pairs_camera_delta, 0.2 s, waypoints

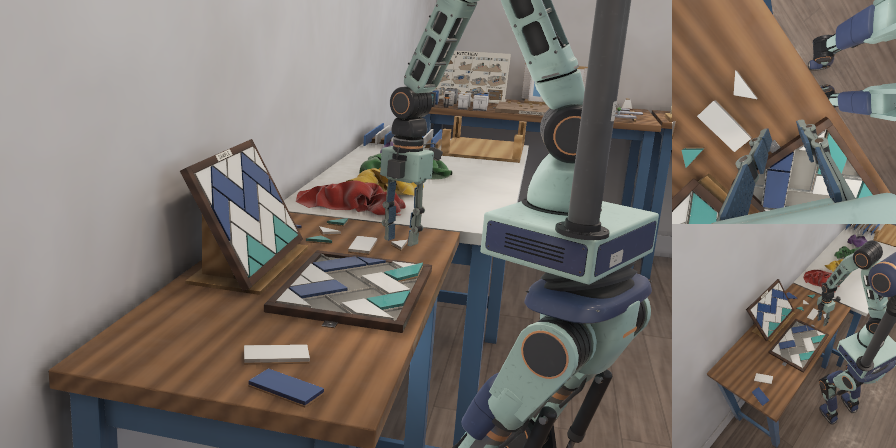R 142 19 1672, -5 96 27, 79 20 -57, 47. Base. Camera 554, 4 -96 -29

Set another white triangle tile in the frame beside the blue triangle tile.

position x=+1 y=-11 z=+56 rotation rx=+0.9 ry=-10.5 rz=-3.0 | base forward=+0 left=+0 turn_left=+0.0
